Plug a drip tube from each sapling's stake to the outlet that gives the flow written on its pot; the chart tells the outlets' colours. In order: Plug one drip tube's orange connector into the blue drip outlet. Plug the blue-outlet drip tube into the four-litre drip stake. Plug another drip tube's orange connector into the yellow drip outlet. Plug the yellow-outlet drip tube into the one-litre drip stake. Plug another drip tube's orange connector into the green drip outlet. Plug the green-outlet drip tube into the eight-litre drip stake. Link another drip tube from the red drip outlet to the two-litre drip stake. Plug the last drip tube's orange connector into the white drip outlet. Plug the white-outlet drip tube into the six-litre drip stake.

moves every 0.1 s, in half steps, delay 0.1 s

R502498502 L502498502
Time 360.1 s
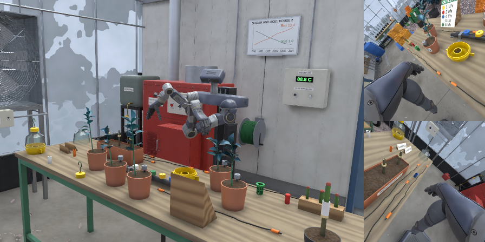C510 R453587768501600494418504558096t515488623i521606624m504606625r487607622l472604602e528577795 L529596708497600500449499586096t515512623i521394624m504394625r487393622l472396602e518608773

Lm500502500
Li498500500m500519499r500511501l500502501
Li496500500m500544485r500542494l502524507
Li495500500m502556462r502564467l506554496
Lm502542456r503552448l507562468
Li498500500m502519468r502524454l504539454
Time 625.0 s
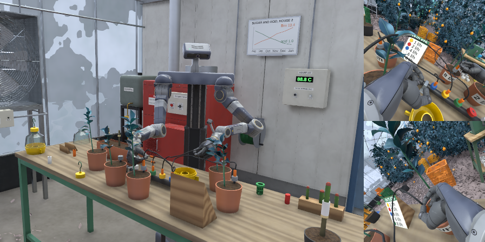C510 R456610598573533439436500423000t519537606i519553608m506544570r490541562l479540556e464599722 L518611630416554492491500600013t517473607i517433608m507456574r490460566l479461559e617589712

Rt498489502i498515500r500500502l500500502
Rt499492501i499508501m500500502r500500502
R497496504t500498499l500500501
R492494509r500500502
R487492516r500499501l501499501
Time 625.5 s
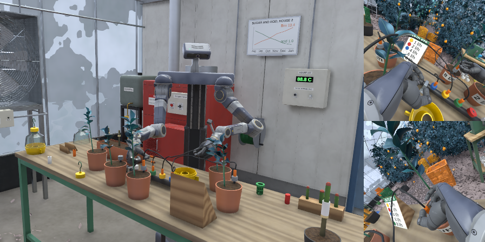C510 R456610598573533439436500423014t517526607i517567608m506543574r490541565l478540559e464599722 L518611629416554492491500600013t517473607i517433608m507456574r490460566l479461559e617589712

R480488520
R475486522
R485490513
R497496505
hold
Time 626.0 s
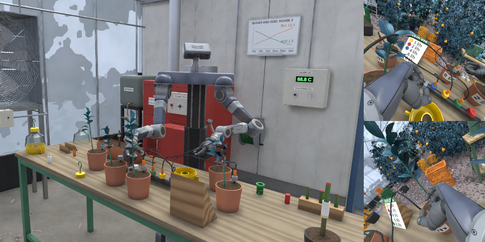C510 R452608602573533439436500423013t517527606i517567608m506543574r490540566l479539560e463601724 L518611629416554492491500600013t517473607i517433608m507456574r490460566l479461559e617589712

hold
hold
R517504497
R532508492
R532506494
R521502496
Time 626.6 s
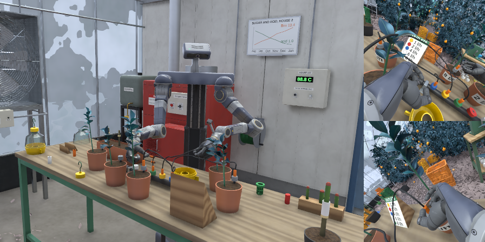C510 R457609600573532439436500423013t517527606i517567608m506543574r490540566l479539560e465601724 L518611629416554492491500600013t517473607i517433608m507456574r490460566l479461559e617589712

hold
hold
hold
hold
Rt500504500i500496500
Rt500505500i500495500
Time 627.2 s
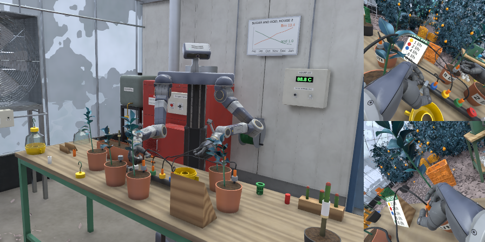C510 R458609600573532439436500423013t517527606i517566608m506543574r490540566l479539560e465601724 L518611629416554492491500600013t517473607i517433608m507456574r490460566l479461559e617589712

hold
Ri500495500
Ri501495500
Rt500501500i501495500
Rt500502500i501495500
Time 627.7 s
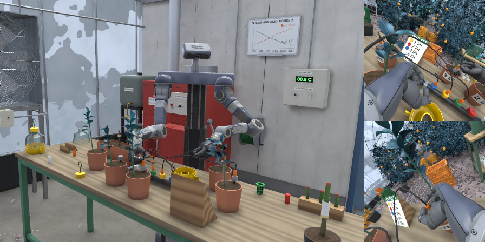C510 R458609600573533439436500423004t517532606i518559608m506543574r490540566l479539560e465601724 L518611629416554492491500600013t517473607i517433608m507456574r490460566l479461559e617589712

Rt500503500i500494499
Rt500504500i500494499
Ri500494499
Rt500503500i501494499
Rt500503500
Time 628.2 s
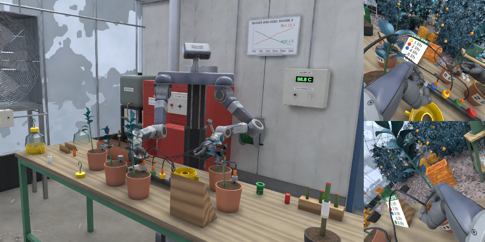C510 R458609599573532439436500423000t517537606i519554609m506543574r490540566l479539560e465601724 L518611629416554492491500600013t517473607i517433608m507456574r490460566l479461559e617589712

Rt500503500i500499499
Rt500504500
Rt500504500
Rt500505500
Rt500505500
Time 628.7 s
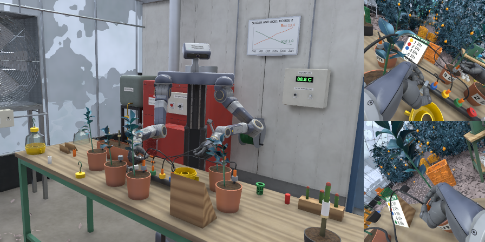C510 R458609600573532439436500423000t517540607i518556609m506544574r490540566l479539560e465601724 L518611630416554492491500600013t517473607i517433608m507456574r490460566l479461559e617589712

R502498502t500505499
Rt501505496i502492496
R502500502t503515489i504483488m500500497r500500498l500501498
R502506502t505523481i506475480r500500497l501500497
R502510502t505525479i506474478m500500497
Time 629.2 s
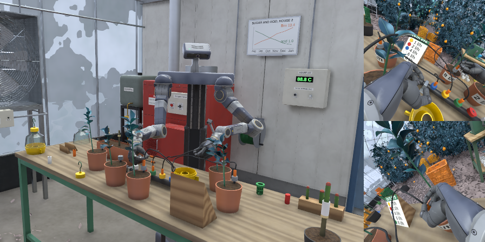C510 R458610600573532439436500423000t517542607i519555609m506544572r490540564l479539558e465601724 L518611629416554492491500600013t517473607i517433608m507456574r490460566l479461559e617589712

R499512504i506475479m500500497r500500497l501500497
R499514506m500500497r500500497
R499514504m500500497l500500498
Rm500500497r500500497l500500498
Rt505524481m500500497l500500498
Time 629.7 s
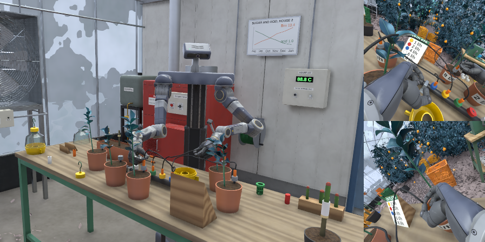C510 R458610600573532439436499423000t518542606i519555609m506544568r491540560l479539554e465600724 L518611630416554492491500600013t517473607i517433608m507456574r490460566l479461559e617589712

Rm500500497r500501497l500501498
Rm500500497l500501498
hold
Rm500501498r499501499l500501499
R499520506r499501499l500501499
R497528505
R497542505r500501499l500501499
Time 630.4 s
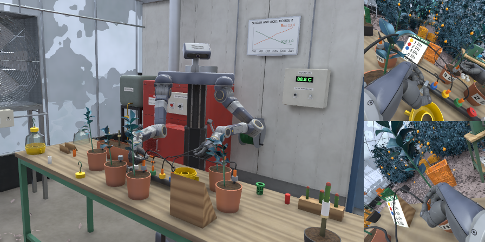C510 R458610600572532439436499423000t518542606i519555608m506545563r490541557l478541551e465600724 L518611630416554492491500600013t517473607i517433608m507456574r490460566l479461559e617589712

R499558506
R500564508t504522483i505477482r500502499
Rt503520486i504479485r500501500
R500540508t502517489i503481488m500500501l500500501
R501514504t502515491i503484490m500500502r500500501
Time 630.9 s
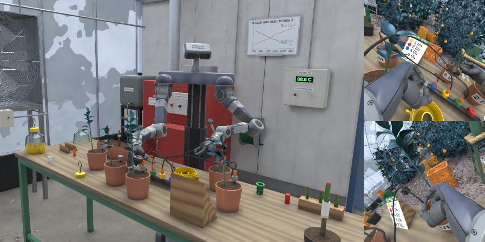C510 R457611599572531438435497424000t518542605i520555608m506545563r490543556l478542551e464600723 L519611630416554492491500600013t517473607i517433608m507456574r490460566l479461559e617589712

R501506504t501512493i502486492m500500503r500499502l501499502
R503506507t501510495i502488494m500499503r500499503l501499502
R504508509t501511494i502488493l501499502
Ri503487492m500500502l500499502
Rt502512493m500500501
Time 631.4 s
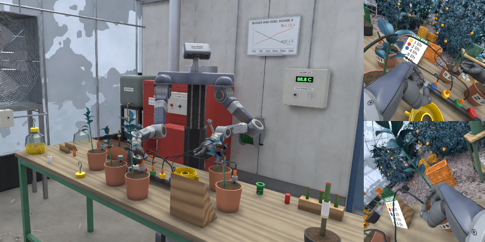C510 R457610599572532439436499423000t518542606i519555609m506544566r490542559l479541553e464600723 L518611629416554492491500600013t517473607i517433608m507456574r490460566l479461559e617589712

Rt501512492i502486491
Rt502513492i503485491
Rt502514491i503485490
Ri503484490
Rt502515490i503484489
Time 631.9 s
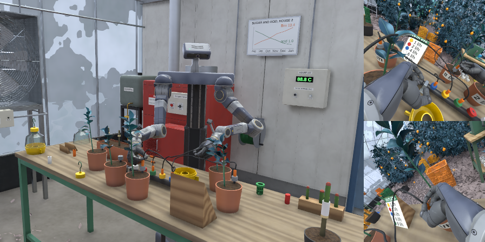C510 R457610599572532439436499423000t518542606i519555609m506544567r490542560l478540554e464600723 L518611629416554492491500600013t517473607i517433608m507456574r490460566l479461559e617589712

Ri503483489l501501499
Rt502516489m500500499
R503512505i504482488r500500499
R505520507t503517488
R505532507i504481487
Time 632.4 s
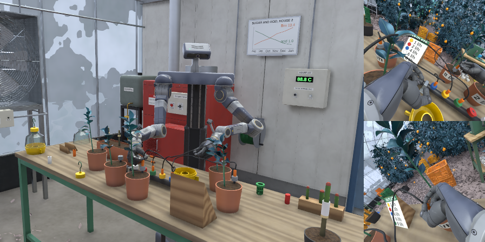C510 R457610599572532439436499423000t518542606i519555609m506544566r490542559l479541553e464600723 L518611630416554492491500600013t517473607i517433608m507456574r490460566l479461559e617589712

R507550507t503518488
R506562509t503518487i504480486m500500499
R508564510t503519487l500500499
R507552507r500501499
R503524505t503520487i504479486
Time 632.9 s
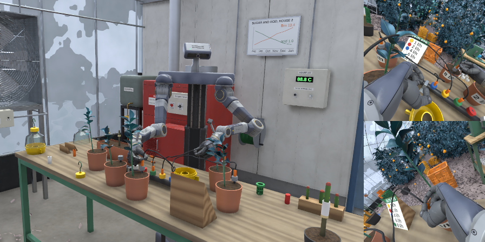C510 R457611599572531437435497424000t518542606i520555608m506544565r490542558l479541553e464599723 L518610630416554492491500600013t517473607i517433608m507456574r490460566l479461559e617589712

R502506500t503520486i504479485m500501499
R504504501
R505506507502498498500t504521485i505478484r499500499
Rt504522484i505477483
Rt504522483m500500499
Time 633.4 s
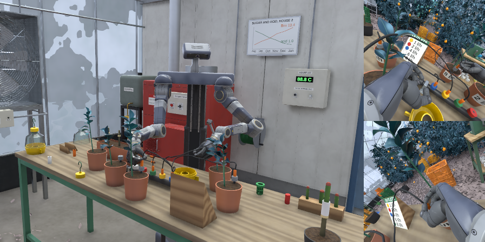C510 R456610598573532439436500423000t518542606i519555608m506545565r490542557l479541552e464600723 L518611629416554492491500600013t517473607i517433608m507456574r490460566l479461559e617589712

Ri505477482l500501499
Rt504523482i505476481
Rr500501499
R505514505t504524481
R507522507i506475480m500500499
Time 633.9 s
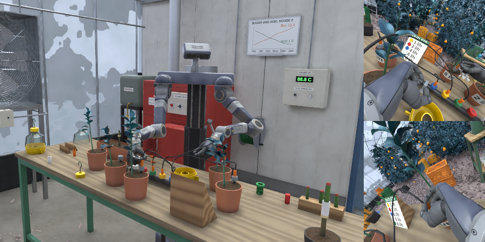C510 R456610598573532439436499423000t518542606i519555608m506545564r490543557l478542551e464599723 L518611629416554492491500600013t517473607i517433608m507456574r490460566l479461559e617589712

R509538508r500500499
R507556507
R508562510
R508562510
R507540504
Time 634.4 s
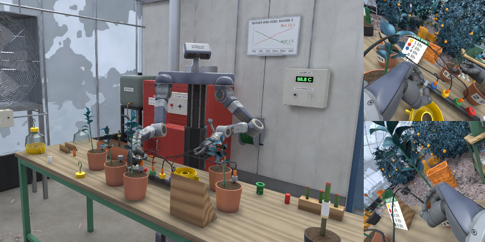C510 R456611599572530438435497424000t518542605i519555608m506545563r490543556l478542551e464599722 L518610631416554492491500600013t517473607i517433608m507456574r490460566l479461559e617589712

R504512499
R502504498
hold
R505506507
hold
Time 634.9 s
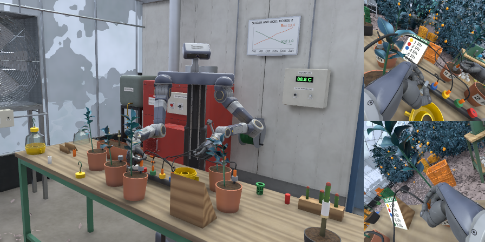C510 R456610597573533439436499423000t518542606i519555608m506545563r490543556l478542551e464599722 L518611629416554492491500600013t517473607i517433608m507456574r490460566l479461559e617589712

hold
R500504502i506476481
R496500497t503514489i504484488m500500503r500499502l500500501
R496500499t501498497i501500496m500498507r500499504l501499503
Rt500486501i499511499m500500507r500498508l501498507
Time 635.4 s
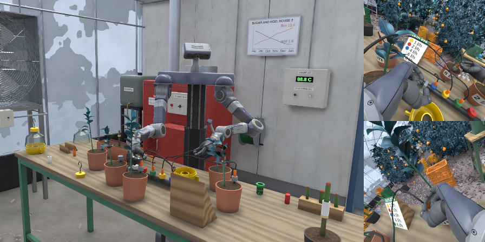C510 R456610597573533440436500423000t518542605i519556608m506544566r490542558l478542552e463598721 L518611629416554492491500600013t517473607i517433608m507456574r490460566l479461559e617589712

Rt500484502i499512500m500500505r500499505l501498506
Rt500485503i498511501m500500506
R498500510t500494500i499505500r500500502l500499502
R491498514t500499499
R480492520i499498499r500500502
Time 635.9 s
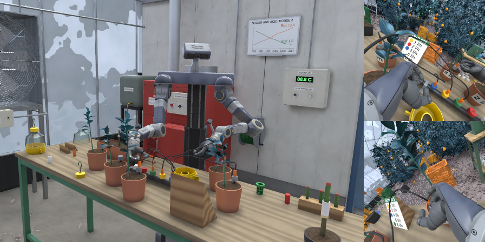C510 R455609598573533440436500423017t518526607i517572608m506543574r490541564l479539559e463599722 L518611629416554492491500600013t517473607i517433608m507456574r490460566l479461559e617589712

R473486523t500501500i500496499
R482488517i500496500r500499501
R494494507
Ri500498500
hold
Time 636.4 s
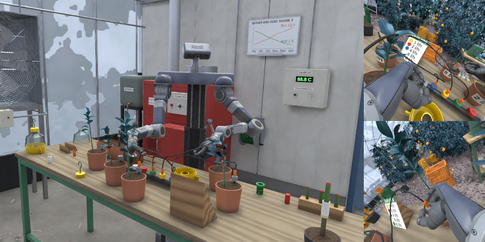C510 R451608601573533440436500423014t518527607i517567608m506543574r490540566l478539559e462600724 L518611630416554492491500600013t517473607i517433608m507456574r490460566l479461559e617589712

R499496504 L501500504
R491486513503498507500 L512502513499502494500
R488474520505498513500 L524504523498502487500
R491462525508496520500 L534506533498502481500
R501456527512494523500 L543510539498504477500
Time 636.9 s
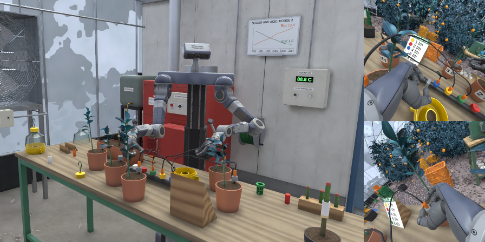C510 R450603604570542443438497422013t518527607i517567608m506543574r490540566l478539559e461600725 L523612634421561493492501600013t517473607i517433608m507456574r490460566l479461559e621588715

R509448528513494527500 L553514541499504473500e538472522
R512444529514494531500 L556516544498504469500e538468522
R513448527514494529500 L555514540498504471500
R512454523513494527500 L550512535499504475500
R508460520510496520500 L543512529500504480500
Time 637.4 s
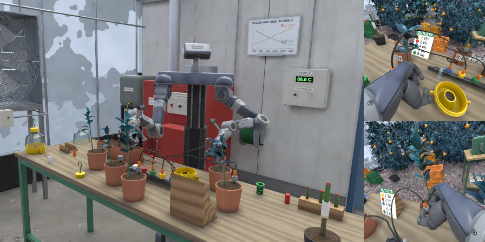C510 R452590612558566453443492418013t518527607i517567608m506543574r490540566l478539559e460598722 L539617644439579494496505600013t517473607i517433608m507456574r490460566l479461559e631581723

R505466515507498516500 L534510521501502486500
R502482511 L518506512500502492500
R501492504502498502500 L505502505
hold
R498500502
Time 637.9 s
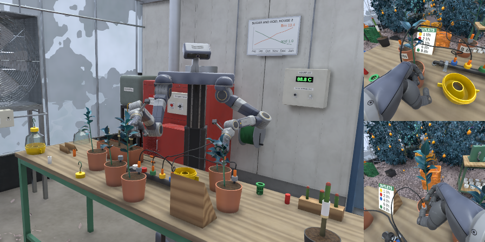C510 R453586614554572456445491417013t518527607i517567608m506543574r490540566l478539559e459596720 L544619647445583494498505600013t517473607i517433608m507456574r490460566l479461559e633578726

hold
hold
hold
R499500504
hold
hold
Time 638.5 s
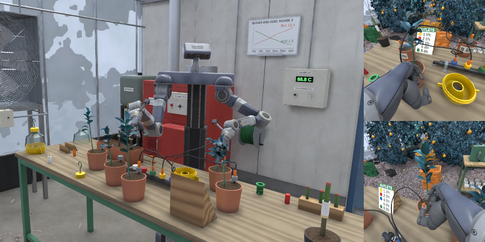C510 R452586614554572456445491417013t518527607i517567608m506543574r490540566l478539559e459597720 L544619646445583494498505600013t517473607i517433608m507456574r490460566l479461559e633578726

hold
B498499498
B491496493
R499498504 B482492485
B472487477
B464483470
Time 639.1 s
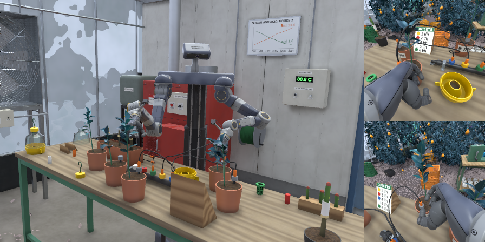C510 R447587621553572455442491419013t518527607i517567608m506543574r490540566l478539559e455597731 L539619651445583496501505600013t517473607i517433608m507456574r490460566l479461559e629578729

B456480463
B450478458
B445476454
B442475452
B439474450
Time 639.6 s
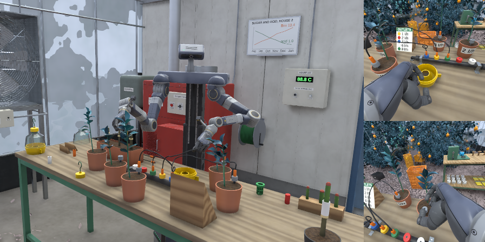C510 R418586665545572447430491429013t518527607i517567608m506543574r490540566l478539559e443597773 L514619680445583505517505598013t517473607i517433608m507456574r490460566l479461559e615578743

B439474450
B441475450
B444476453
B448477456
B453479461
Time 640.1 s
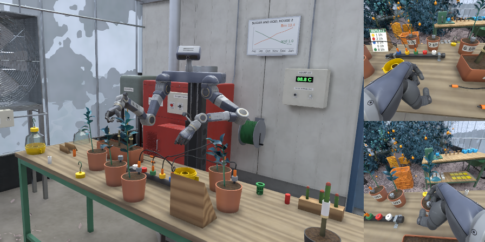C510 R394586722534572439418491443013t518527607i517567608m506543574r490540566l478539559e439597823 L490618719447583515535506594013t517473607i517433608m507456574r490460566l479461559e602578761

B460482467
B469486474
B478490481
B487494489
hold
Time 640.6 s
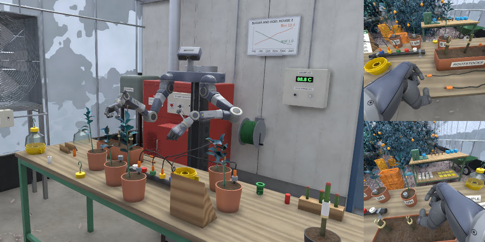C510 R385586756528572436413491452013t518527607i517567608m506543574r490540566l478539559e440597847 L481618743449583520544506589013t517473607i517433608m507456574r490460566l479461559e597578771

hold
hold
hold
hold
hold
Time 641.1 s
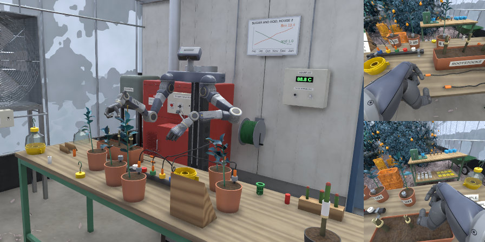C510 R385587755528572436413491452013t518527607i517567608m506543574r490540566l478539559e440597847 L481619742449583521545505589013t517473607i517433608m507456574r490460566l479461559e597578771

hold
hold
hold
hold
R492506519504500503500 L495502505497500495500
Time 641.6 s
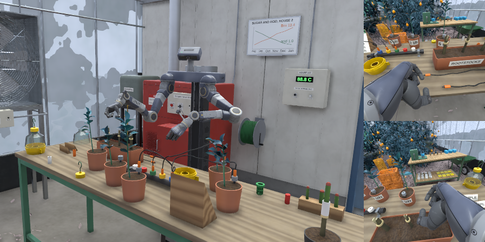C510 R385586756528572436413491452013t518527607i517567608m506543574r490540566l478539559e440597847 L481619743449583521545505589013t517473607i517433608m507456574r490460566l479461559e597578771

R483514535509498508500 L486506507494502491500
R472520549514496511500 L480508510492502488500
R466524558520496514500 L475512511489502484500
R462532568523494517500 L471516511486504479500
R460536576527494520500 L469516512487504475500
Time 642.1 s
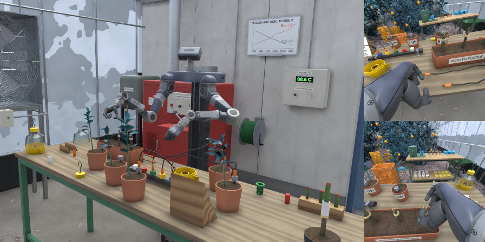C510 R378592768522582447415489449013t518527607i517567608m506543574r490540566l478539559e437598852 L477622744459590515547507588013t517473607i517433608m507456574r490460566l479461559e588581766

R462536578528494522500 L469516512485504474500
R462536578528494522500 L469516510485504474500e429492459
R461538580528494522500 L471514511485504474500e426488461
R461538580529494520500 L471514511485504474500e425488466
R462538578527494520500 L472516509485504474500e424488474
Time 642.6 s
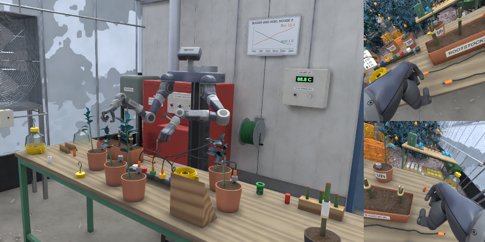C510 R367603790506596472420488441013t518527607i517567608m506543574r490540566l478539559e435601860 L469627746483598503552507585013t517473607i517433608m507456574r490460566l479461559e569579756

R462542578526494522500 L474516509485504474500e423488478
R462542578528494522500 L476514509484504476500e424488485
R462544578529494520500 L476514509484504476500
R462544576527494520500 L476516509485504474500
R462548576526494522500 L476518509485504474500
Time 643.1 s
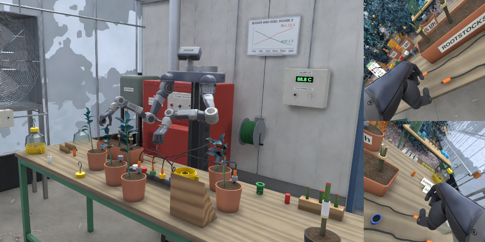C510 R355616813488599498427490433013t518527607i517567608m506543574r490540566l478539559e437605869 L462632748506599488557506582013t517473607i517433608m507456574r490460566l479461559e548576752

R462548576526494522500 L476518507484504476500
R463548574527494520500 L478518508484504476500
R465550572526496522500 L478518508485504474500
R465554571526496522500 L478520508485504474500e427490518
R469554563527494520500 L482522507487504475500e432492521
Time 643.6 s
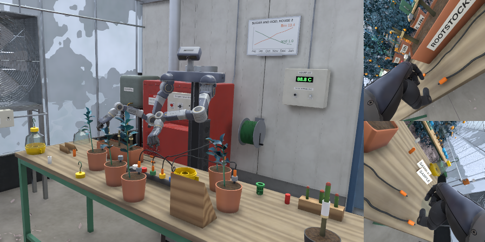C510 R344629834469593521432494427013t518527607i517567608m506543574r490540566l478539559e442608876 L456637749529592473561504579013t517473607i517433608m507456574r490460566l479461559e528574756

R473550554527494520500 L485520505486504477500e440496525
R482542539523496519500 L489518506487504481500
R491534525518496514500 L493516505489502484500
R497524514510498510500 L500514502492502488500
R499516506507498506500 L502510500495502493500
